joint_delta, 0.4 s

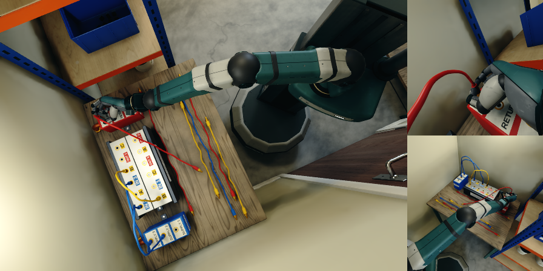R joints 59 71 57 -25 75, 538 -717 124, 88 -33 -34, -33 -94 6, 0, tips 19 36 105, 19 57 107, 6 45 63. Torso joints 657. Base. Camera 522 -269 1032, -11 -6 -99, -42 91 -1

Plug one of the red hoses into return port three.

R500508494503502499t502522485i505477482m500500500
